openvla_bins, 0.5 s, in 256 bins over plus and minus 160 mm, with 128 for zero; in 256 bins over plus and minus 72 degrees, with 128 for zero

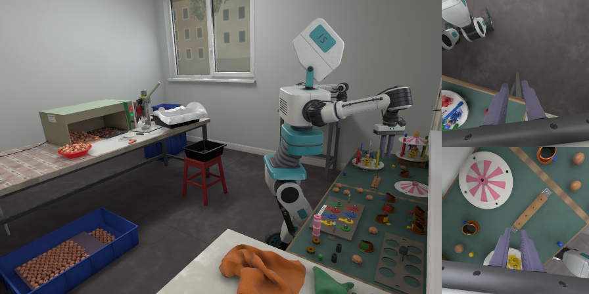R 863 43 1426, 5 94 32, -100 3 8, 20. L 817 -149 1879, 4 95 32, 17 -32 93, 29. Base. Camera 1448, -4 -94 -33

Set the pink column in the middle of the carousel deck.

99 168 75 128 125 127 40 128 128 128 128 128 128 57 128 128 128
